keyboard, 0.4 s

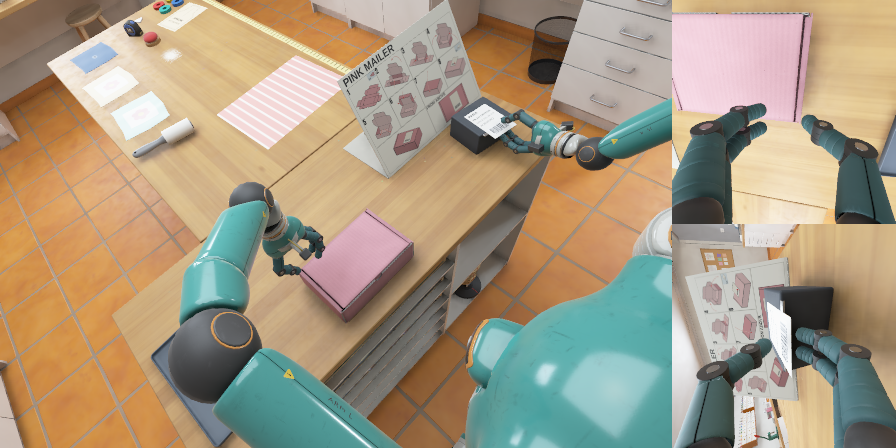R 317 775 768, -53 32 78, 18 95 -26, 26, tips 0 -22 146, 12 21 146, -12 21 146. L -198 720 398, 15 99 5, -72 14 -68, 38, tips 0 28 146, 12 -27 147, -12 -27 147. Base. Camera 1697, -15 82 55, 98 18 0

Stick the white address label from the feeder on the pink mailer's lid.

R> x10 thumb 0 5 0 index 0 -6 0 middle 0 -4 0
